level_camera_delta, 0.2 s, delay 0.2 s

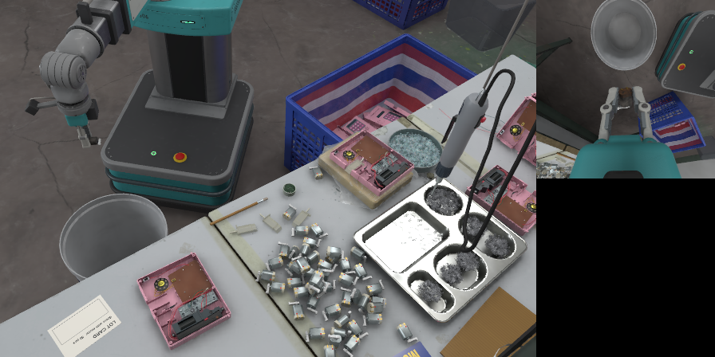R -384 822 798, 0 100 0, -13 0 99, 19. Camera 1570, 4 76 64, 100 -5 0

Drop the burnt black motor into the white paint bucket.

R500523500500500500491
